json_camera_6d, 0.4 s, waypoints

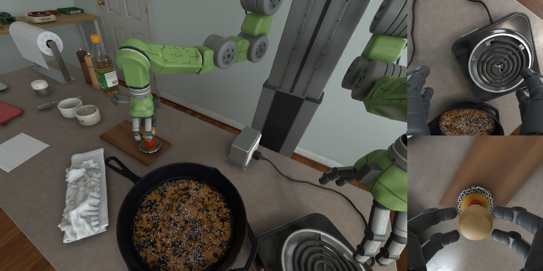R -193 -11 655, -6 74 67, -7 -67 74, 45, tips 18 -30 130, 18 31 130, -18 31 131, -18 -30 130. L 277 148 362, -6 74 67, -7 66 -74, 126, tips 18 74 147, 18 -74 147, -18 -74 147, -18 74 147. Base. Camera 523, 6 -74 -67
{"right": {"position": [-0.193, -0.011, 0.655], "rotation": [-0.996, -0.003, -0.090, -0.065, -0.669, 0.740], "gripper": 0.045, "thumb": [0.018, -0.030, 0.130], "index": [0.018, 0.031, 0.130], "middle": [-0.018, 0.031, 0.131], "ring": [-0.018, -0.030, 0.130]}, "left": {"position": [0.277, 0.148, 0.362], "rotation": [0.995, 0.094, -0.016, -0.075, 0.665, -0.743], "gripper": 0.126, "thumb": [0.018, 0.074, 0.147], "index": [0.018, -0.074, 0.147], "middle": [-0.018, -0.074, 0.147], "ring": [-0.018, 0.074, 0.147]}, "base": [0.000, 0.000, 0.000]}

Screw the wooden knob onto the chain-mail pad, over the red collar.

{"right": {"position": [-0.193, -0.012, 0.656], "rotation": [-0.631, 0.490, -0.601, -0.773, -0.459, 0.437], "gripper": 0.031, "thumb": [0.018, -0.024, 0.130], "index": [0.018, 0.023, 0.130], "middle": [-0.018, 0.023, 0.131], "ring": [-0.018, -0.022, 0.130]}, "left": {"position": [0.277, 0.148, 0.362], "rotation": [0.995, 0.094, -0.016, -0.075, 0.665, -0.743], "gripper": 0.126, "thumb": [0.018, 0.074, 0.147], "index": [0.018, -0.074, 0.147], "middle": [-0.018, -0.074, 0.147], "ring": [-0.018, 0.074, 0.147]}, "base": [0.000, 0.000, 0.000]}
